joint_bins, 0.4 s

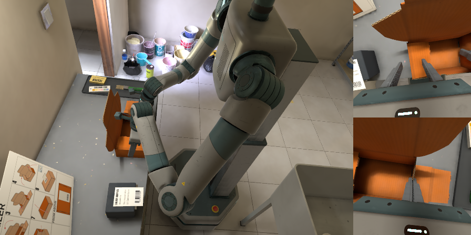R joints 12 17 -49 117 5 -98 52, 464 -76 29, 35 0 -94, 0 -100 0, 2. L joints 28 31 -57 123 33 -104 66, 455 141 84, 17 0 -98, 0 -100 0, 68. Torso joints 870. Base. Camera 363 722 1012, -10 -64 -76, -99 1 12

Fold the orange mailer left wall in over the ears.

128 128 128 128 128 128 128 0 112 133 114 131 84 153 133 128 128 128 128 128
